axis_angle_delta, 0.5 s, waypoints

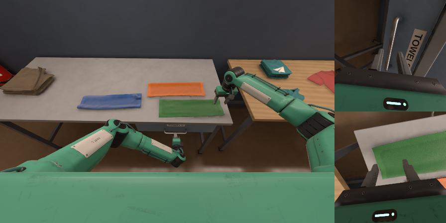R 642 -340 918, -1 0 -100, -1 100 0, 58. L 500 -58 706, 86 0 -50, 50 -1 86, 32. Base. Head 0 54. Camera 129 -2 1537, 58 0 -81, 0 -100 0

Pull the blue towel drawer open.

right rotation: -1.00 0.01 0.02 0.1
left position: 3.9 0.0 -2.4; rotation: 0.61 0.78 0.11 0.1
base: 0.0 0.0 0.0
